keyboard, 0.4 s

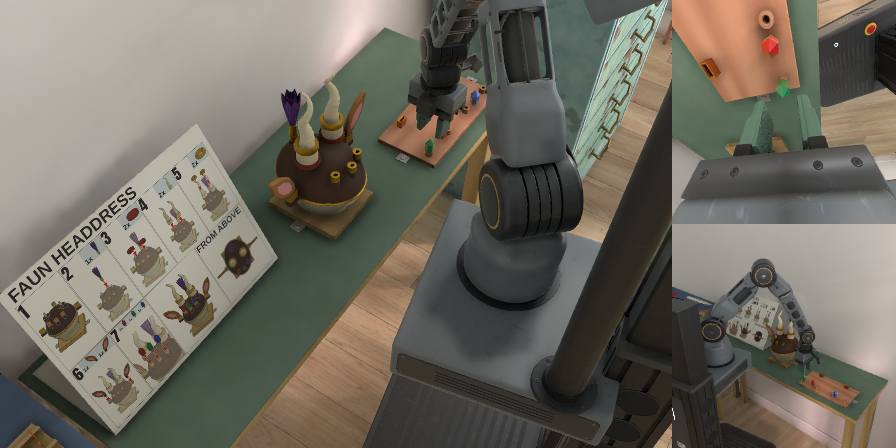R 186 1056 1106, 0 100 0, 80 0 -60, 31. Base. Camera 1152, 0 78 63, 100 0 0

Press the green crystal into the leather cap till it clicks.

> f6
